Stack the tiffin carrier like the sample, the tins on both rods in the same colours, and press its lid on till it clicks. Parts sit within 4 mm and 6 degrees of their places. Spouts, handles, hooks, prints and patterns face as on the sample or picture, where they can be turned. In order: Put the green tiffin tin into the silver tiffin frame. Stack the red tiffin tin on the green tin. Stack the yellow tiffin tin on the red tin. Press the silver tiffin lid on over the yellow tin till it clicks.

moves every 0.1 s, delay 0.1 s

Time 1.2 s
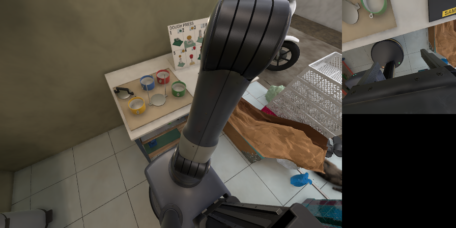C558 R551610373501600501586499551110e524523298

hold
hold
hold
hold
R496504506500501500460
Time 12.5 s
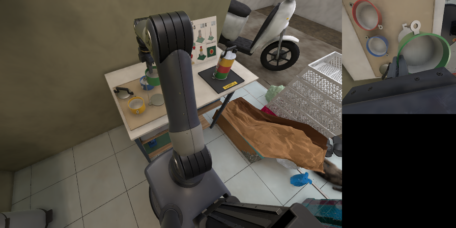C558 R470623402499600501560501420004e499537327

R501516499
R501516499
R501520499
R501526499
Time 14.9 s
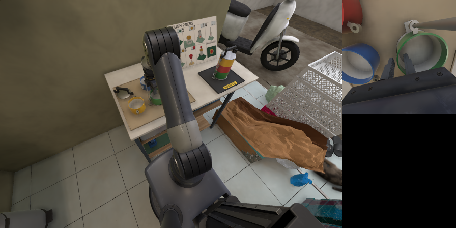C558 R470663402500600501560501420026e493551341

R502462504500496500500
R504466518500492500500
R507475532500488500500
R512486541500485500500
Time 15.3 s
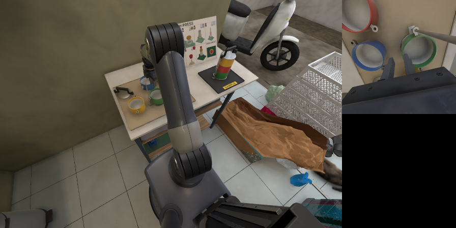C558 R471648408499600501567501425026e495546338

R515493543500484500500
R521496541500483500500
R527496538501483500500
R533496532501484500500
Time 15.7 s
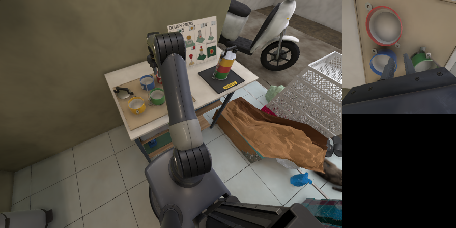C558 R479645426499600500583501444026e498556348

R537498528500484500500
R534507522500486500500
R528515517501488500500
R517517509501492500500
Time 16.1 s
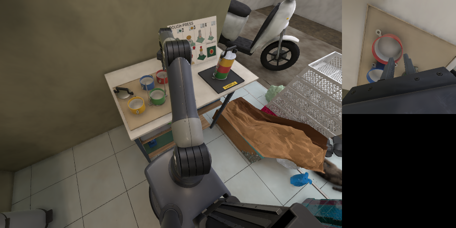C558 R493647437499600500593501464026e505566356

R507515503501496500500
R501509500
hold
hold
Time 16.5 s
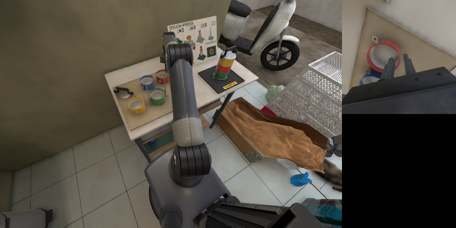C558 R497652439499600501595501470026e507570358

hold
R500499499
R500501499
R500508498500500499500
R500517498
R500524499
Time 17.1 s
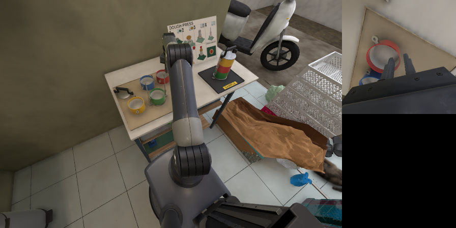C558 R496654439500600501595500470026e507571358

R501528499
R501524498
R501516499500499500500
R500507499
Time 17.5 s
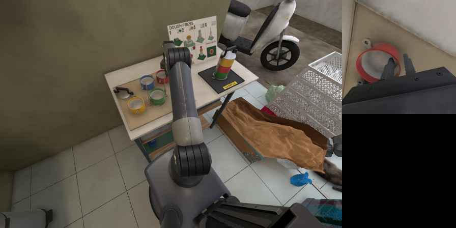C558 R496665439500600501595500470026e507576360

R500502499500500500500
hold
hold
R500499500500500500474
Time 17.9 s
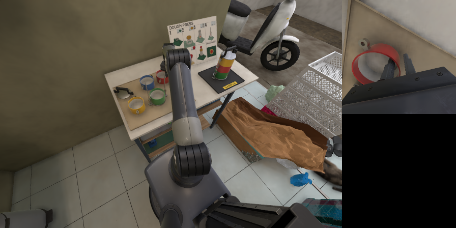C558 R496667439500600501596500471026e507577361

hold
hold
hold
hold
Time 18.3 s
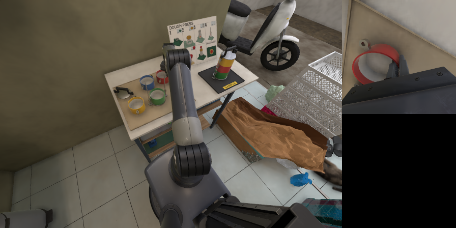C558 R496667439500600500596500471004e506577361

hold
R501495499
R501486499500501500500
R500473499500503500500
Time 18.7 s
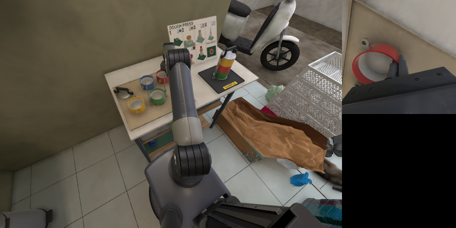C558 R496666439500600500596500470004e507577361

R500460499500505500500
R499452498500507500500
R498449496500509500500
R495450492500510500500
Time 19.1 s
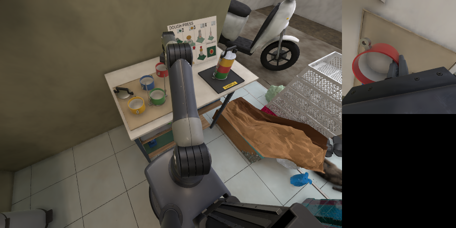C558 R496649438501600500593500462004e507570358

R492451486500511500500
R487458478500511500500
R482466469500511500500
R479473461500511500500
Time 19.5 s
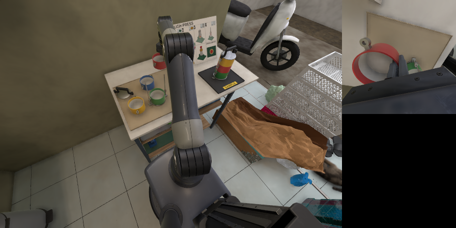C558 R491629431501600500585499447004e506558350

R481479457500511501500
R484481455500511501500
R489481453500511500500
R494481452500511500500
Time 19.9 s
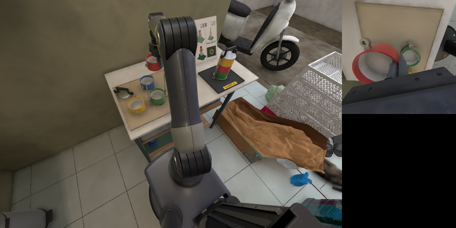C558 R484620412501600501575500433004e503542335

R499482452500510500500
R503484452500510500500
R505487454500509500500
R505494463500507500500
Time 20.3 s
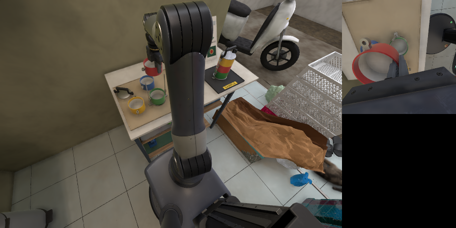C558 R483613391501600501563500423004e506530317

R504503477500504501500
R502507489499502501500
hold
hold
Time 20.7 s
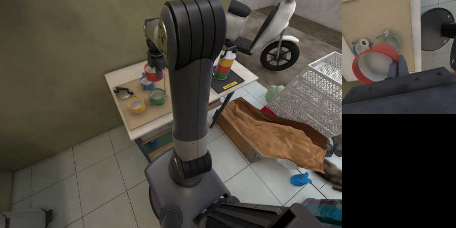C558 R484615383500600500559500419004e508525307

hold
hold
R501507499501499500500
R501515499501497500500
R501521500500496500500
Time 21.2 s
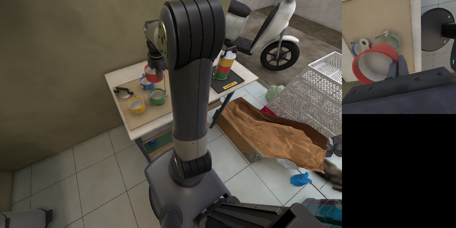C558 R484616383500600501559500419004e508526308

R501523500500497501500
R501521500
R501516499
R501514499
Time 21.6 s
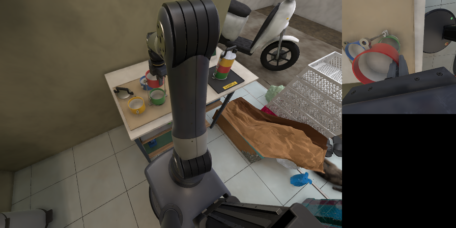C558 R484627383500600501562501422004e507527312

R501514499
R501520499
R501526500
R501530500
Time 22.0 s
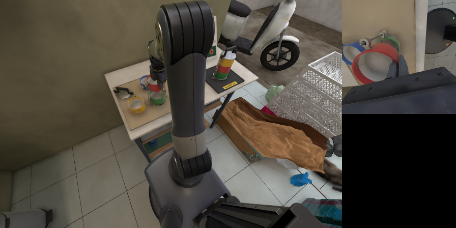C558 R485633383500600501562501422004e506529315

R500531499
R500527499
R501520499
R501514499
